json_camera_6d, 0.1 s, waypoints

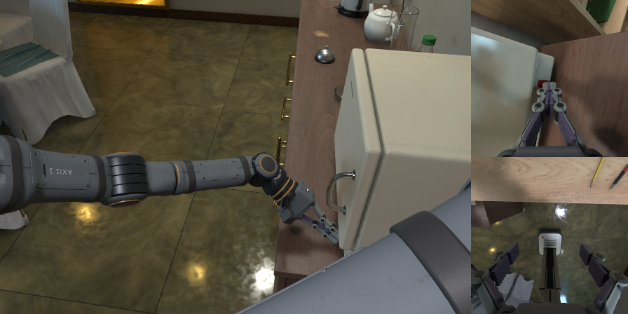R 130 204 306, -1 77 64, -16 63 -76, 106. L 229 181 957, 75 66 6, -62 67 41, 0. Camera 1631, 1 -77 -64
{"right": {"position": [0.130, 0.204, 0.306], "rotation": [0.988, 0.107, -0.113, -0.156, 0.629, -0.761], "gripper": 0.106}, "left": {"position": [0.229, 0.181, 0.957], "rotation": [-0.233, 0.344, -0.909, -0.623, 0.665, 0.411], "gripper": 0.000}}

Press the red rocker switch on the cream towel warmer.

{"right": {"position": [0.131, 0.206, 0.306], "rotation": [0.988, 0.108, -0.113, -0.156, 0.630, -0.761], "gripper": 0.106}, "left": {"position": [0.207, 0.174, 0.956], "rotation": [-0.230, 0.345, -0.910, -0.622, 0.667, 0.410], "gripper": 0.000}}
